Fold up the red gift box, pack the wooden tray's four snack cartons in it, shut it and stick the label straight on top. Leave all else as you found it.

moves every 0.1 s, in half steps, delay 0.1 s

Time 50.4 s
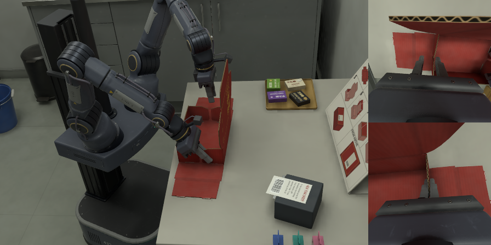C538 R495760530560579488481500402002e399665551 L501741594511599496481498402030e468665668

L509516606496500514500
L508516598496500514500
L507520577497500510500
L505530550
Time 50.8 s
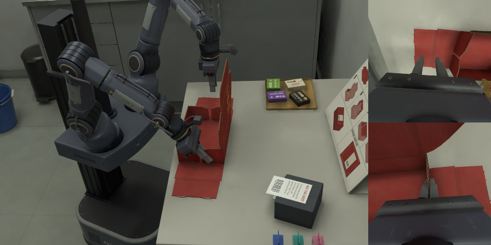C538 R495760530560579488481500402002e399665551 L503744615501600493481494402030e463663683

L503548530
L502568524
L501576517
L499566502500500500500
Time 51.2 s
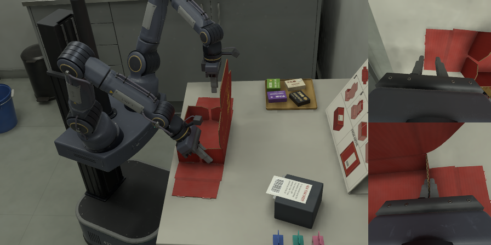C538 R495760530560579488481500402002e399665551 L504751622499600493482493402030e462663685

L496544488
L495520481
L494504482
hold
